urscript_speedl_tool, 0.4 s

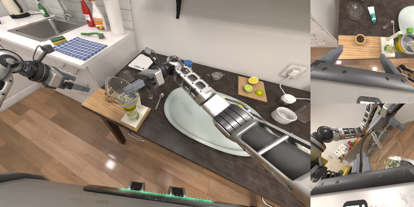R -97 278 274, -80 8 -59, -50 46 73, 5. L -342 340 380, 37 80 47, 79 0 -62, 110. Base. Head 6 52. Camera 566, 0 79 61, 100 0 0

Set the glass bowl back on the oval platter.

speedl(in_tool([-0.024, -0.030, 0.057, -0.28, -0.51, -0.40]), a=5) # right
rq_move(255) # right
speedl(in_tool([0.000, 0.000, 0.000, 0.00, 0.00, 0.00]), a=5) # left
rq_move(0) # left
set_base([0.000, 0.000, 0.000])
set_head([0.00, 0.00])
